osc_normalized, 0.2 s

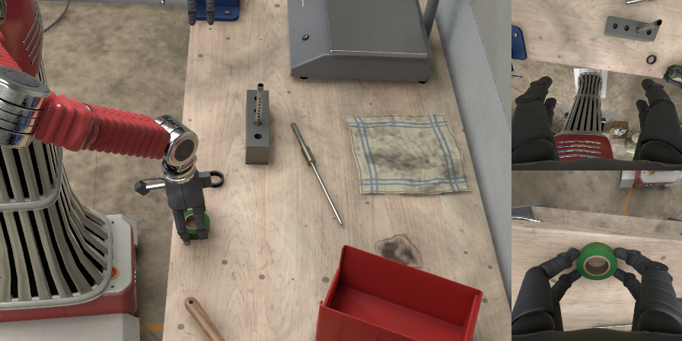R 427 -446 19, 16 0 -99, 0 100 0, 49, tips 19 -32 147, 18 33 147, -18 33 147, -18 -33 147. L 465 -77 294, 0 0 -100, 0 -100 0, 126, tips 18 74 147, 18 -74 147, -18 -74 147, -18 74 147. Camera 373 -1433 1246, 12 67 -73, 99 -12 5

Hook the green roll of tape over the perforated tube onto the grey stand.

[0.000, 0.000, 0.000, 0.000, 0.000, 0.000, 0.46, 0.000, -0.002, -0.005, 0.000, -0.011, -0.006, 0.000, -0.007, -0.005, 0.000, 0.013, -0.006, 0.000, 0.000, 0.000, 0.000, 0.000, 0.000, -1.00, 0.000, 0.000, 0.000, 0.000, 0.000, 0.000, 0.000, 0.000, 0.000, 0.000, 0.000, 0.000]
